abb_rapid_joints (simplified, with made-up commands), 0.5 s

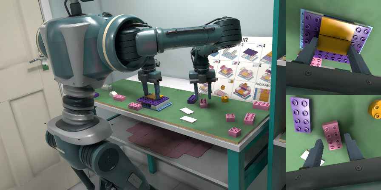R joints 90 45 -111 100 -94 69 21, 457 -219 56, 0 -1 -100, 57 -82 1, 45. L joints 97 10 -118 107 -91 63 96, 351 -1 64, 0 1 -100, 0 -100 -1, 63. Torso joints 408. Base. Camera -535 -880 531, 64 68 -35, 69 -71 -12
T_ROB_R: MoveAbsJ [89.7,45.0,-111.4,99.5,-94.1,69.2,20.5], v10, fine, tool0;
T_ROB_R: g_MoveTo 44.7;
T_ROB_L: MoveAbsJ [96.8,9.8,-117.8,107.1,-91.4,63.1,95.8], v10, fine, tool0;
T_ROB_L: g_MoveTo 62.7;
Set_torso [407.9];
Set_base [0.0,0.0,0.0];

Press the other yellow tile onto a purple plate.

T_ROB_R: MoveAbsJ [89.7,45.0,-111.4,99.3,-94.0,69.2,20.4], v10, fine, tool0;
T_ROB_L: MoveAbsJ [95.9,9.5,-118.3,106.2,-92.1,62.6,95.5], v10, fine, tool0;
T_ROB_L: g_MoveTo 53.3;
Set_base [0.1,-0.1,0.0];
